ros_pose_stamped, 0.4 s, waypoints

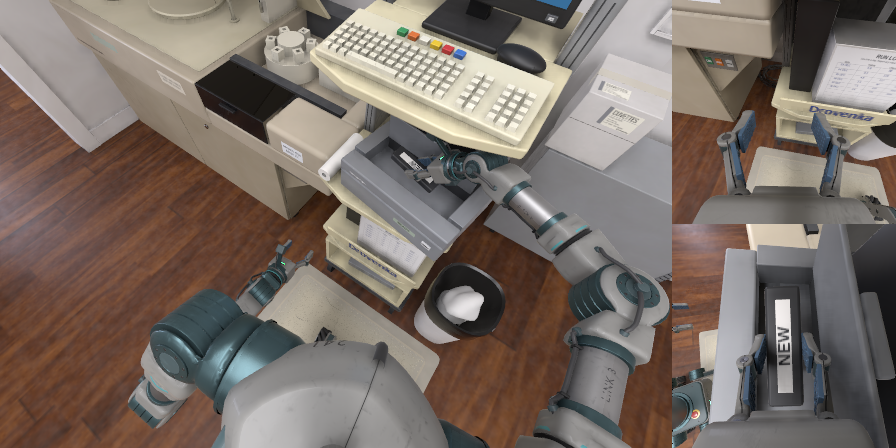R 614 85 1029, 30 62 -72, 94 -31 13, 44. L 355 334 742, 91 0 -41, 0 -100 1, 72. Base. Camera 26 32 1685, 44 22 -87, 47 -88 1
right_pose: {position: {x: 0.6136, y: 0.0849, z: 1.0286}, orientation: {x: -0.739, y: -0.561, z: -0.333, w: 0.167}}
right_gripper: {position: 0.0439}
left_pose: {position: {x: 0.3547, y: 0.3341, z: 0.7415}, orientation: {x: 0.840, y: 0.004, z: 0.543, w: 0.002}}
left_gripper: {position: 0.0720}
base: {forward: 0.0000, left: 0.0000, turn_left: 0.000}

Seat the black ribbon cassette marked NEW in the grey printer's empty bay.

right_pose: {position: {x: 0.6199, y: 0.0811, z: 0.9900}, orientation: {x: -0.758, y: -0.570, z: -0.286, w: 0.134}}
right_gripper: {position: 0.0302}
left_pose: {position: {x: 0.3548, y: 0.3341, z: 0.7415}, orientation: {x: 0.840, y: 0.004, z: 0.543, w: 0.002}}
